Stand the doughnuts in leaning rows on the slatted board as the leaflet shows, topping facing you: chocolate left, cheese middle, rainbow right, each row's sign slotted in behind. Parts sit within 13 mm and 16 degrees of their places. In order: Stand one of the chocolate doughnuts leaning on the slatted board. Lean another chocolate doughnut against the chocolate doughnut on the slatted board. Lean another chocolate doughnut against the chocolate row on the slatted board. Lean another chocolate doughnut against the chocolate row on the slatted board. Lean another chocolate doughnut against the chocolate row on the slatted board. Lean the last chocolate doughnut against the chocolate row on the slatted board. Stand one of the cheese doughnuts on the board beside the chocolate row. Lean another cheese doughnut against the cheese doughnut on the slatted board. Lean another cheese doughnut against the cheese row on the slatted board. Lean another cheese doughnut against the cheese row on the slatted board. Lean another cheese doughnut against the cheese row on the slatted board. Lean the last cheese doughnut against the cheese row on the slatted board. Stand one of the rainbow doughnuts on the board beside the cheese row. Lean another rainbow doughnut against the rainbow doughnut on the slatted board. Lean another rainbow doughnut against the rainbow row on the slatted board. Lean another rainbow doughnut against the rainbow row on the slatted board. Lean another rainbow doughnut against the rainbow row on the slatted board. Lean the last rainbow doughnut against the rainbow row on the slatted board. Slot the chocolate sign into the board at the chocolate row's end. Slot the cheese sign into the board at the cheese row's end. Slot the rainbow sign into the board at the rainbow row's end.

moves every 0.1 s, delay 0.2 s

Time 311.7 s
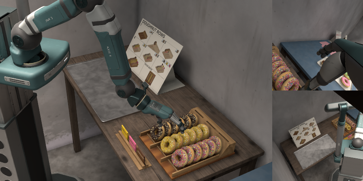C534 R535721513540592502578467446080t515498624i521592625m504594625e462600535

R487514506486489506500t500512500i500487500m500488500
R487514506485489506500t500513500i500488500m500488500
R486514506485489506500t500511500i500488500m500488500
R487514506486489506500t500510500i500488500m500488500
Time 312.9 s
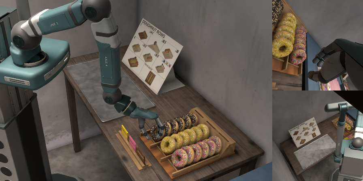C534 R518739519527587459596476510020t515528624i521562625m504564625e469610537

R485516506486489505500t500502500i500499500
R486515506486489505500t500498500i500502500
R486515506485488505500t500503500i500499500m500499500
R486514506485488505500t500500501i500501500m500501500
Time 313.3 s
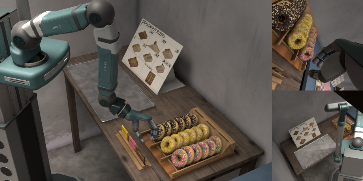C534 R513744521528580447595485528018t515530624i521563625m504563625e472616537

R487514505487490505500
R489512504489492504500t500499500
R492509503492493503500
R495505502495496502500
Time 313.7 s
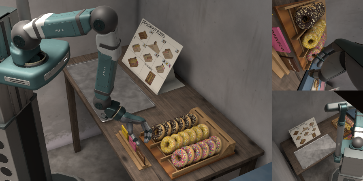C534 R508750523532571437590498544019t515530625i521564625m504564625e474622538

hold
R499500500
hold
R500502500
R499510501499499499500
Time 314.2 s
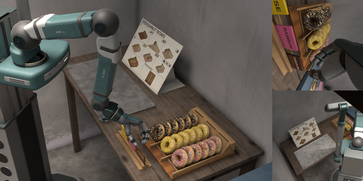C534 R507751523533569435588502547019t515530624i521564625m504564625e475624538

R498519503497498498500
R497525503496497498500
R498526503496497498500
R499522502
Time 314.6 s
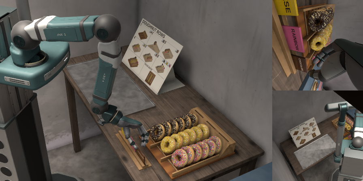C534 R506759524537565433587502549019t515530624i521564625m504564625e477632538

R499517501
R500510500
hold
hold
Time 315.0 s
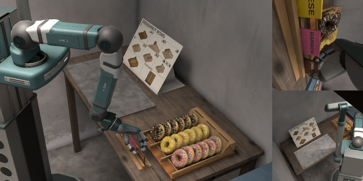C534 R506765524538564433586502550019t515530624i521564625m504564625e478641538

hold
Rt500505500i500496500m500495500
hold
Rm500495500
Rt500504500i500496500m500495500
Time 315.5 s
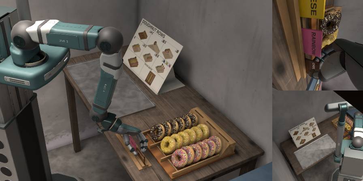C534 R506765524538564433586502550013t515533624i521561625m504561625e478641538

Rt500504500i500496500m500495500
Rt500504500i500496500m500495500
Rt500504500i500496500m500495500
Rt499501500i500496500m500495500
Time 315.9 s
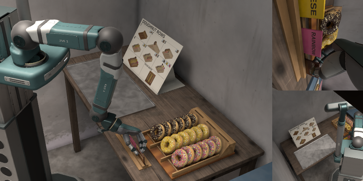C534 R506765524538564433586502550004t516537624i521557625m504555625e478641538

Rt500503499i500499499m500499499
Rt501510496i499496498m501498498
Rt501516494i499493497m501497498
Rt501516494i499491496m501495497
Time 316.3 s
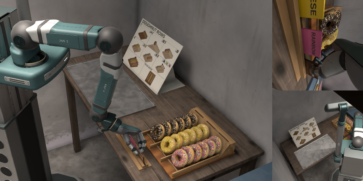C534 R506765524538564433586502550001t516539624i521556625m504554625e478641538

R500496500t501514495
R499490500m500494497
R499483500
R500478500i500492497
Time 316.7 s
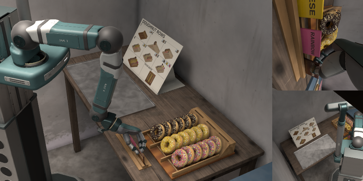C534 R506763524538564433586502550000t516539624i521555624m505553625e478639538

R500473500
R500468500
R500467499
R500471499
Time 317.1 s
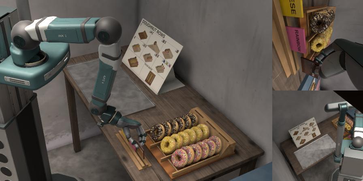C534 R506750525538564433586502550000t516539624i521555625m504553625e476628539

R500480499
R500491499
R500498499
hold
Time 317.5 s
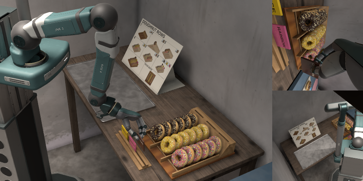C534 R506743524538564433586502550000t516539624i521555625m504553625e474618540

hold
R507495505501499500500
R516490511503498501500
R526489518505497502500
R533492523506497503500
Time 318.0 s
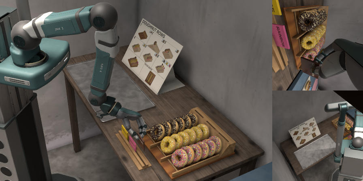C534 R508742526538565434586501551000t516539624i521555625m504553625e473616542

R537495527507497503500
R538496528507497503500
R538497529507497504500
R538498529507498504500
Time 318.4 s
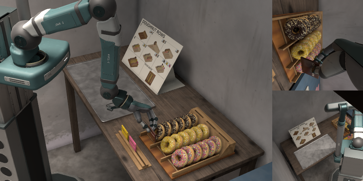C534 R523739536538572443583500555000t516539624i521555625m504553625e473611549

R538498529507498504500
R538498529506498504500
R538498529506499504500
R537498529506499504500
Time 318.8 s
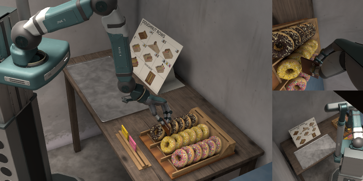C534 R539739548535580450582500557000t516539624i521555625m504553625e473611556

R537498529506500504500
R538498529506500504500
R538498528505500504500
R537498529505500505500
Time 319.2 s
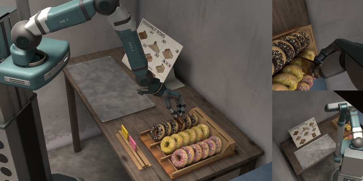C534 R552739558531585457582500558000t516539624i521555625m504553625e475614562

R537498529505501505500
R538498529505501504500
R538498528505502504500
R536499527505502504500
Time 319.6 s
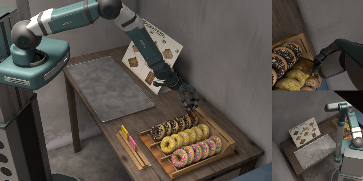C534 R568738569524590462582502557000t516539624i521555625m504553625e478623567

R530504523504502503500
R522510517502501502500
R511514509501500501500
R503515504
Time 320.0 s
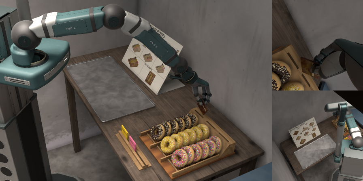C534 R581740579517593467584504555000t516539624i521555625m504554625e481637571

R498511505501500499500
R496507508501500500500
R495507509
R496507509501500501500
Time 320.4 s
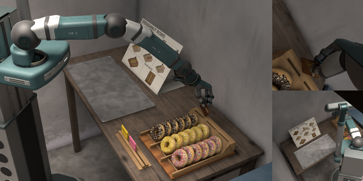C534 R582745582516593468584504555000t516539624i521555625m504553625e481641572

R495507508
R496507508501500500500
R497505506
hold
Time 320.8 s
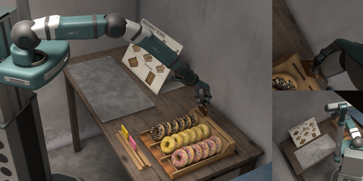C534 R581747585516594469583504555000t516539624i521555625m504553625e481642573

R500498500
R499495499
R495494497
R492494495
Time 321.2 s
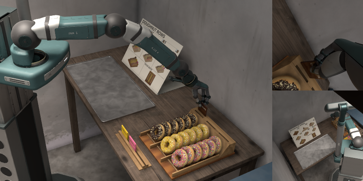C534 R580747586516594470583504555000t516539624i521555625m504553625e481642573

R492496495
R495499496
R498500498500500500500
R499500499
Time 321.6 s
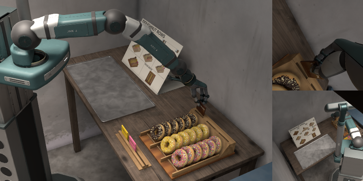C534 R578746585516594469584504555000t516539624i521555625m504553625e480637573

hold
hold
R499501500499499499500
R499502500498498498500
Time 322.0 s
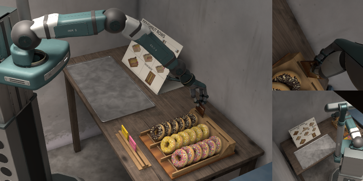C534 R577745584516594469584504555000t516539624i521555625m504553625e480637573

R499502500499498498500
R499502500
R499503500
R500503500
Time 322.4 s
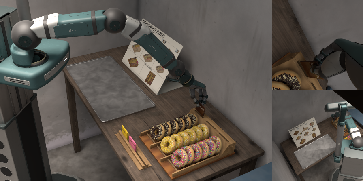C534 R577746584519593468582502557000t516539624i521555625m504553625e480636573

R500503500
R500503500
R500503500
R500502500
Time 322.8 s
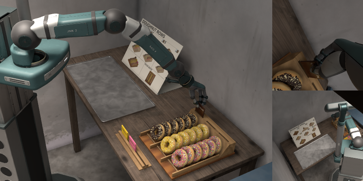C534 R577748584519593468582503557000t516539624i521555625m504553625e480638573

R500501500
hold
R500500500
hold
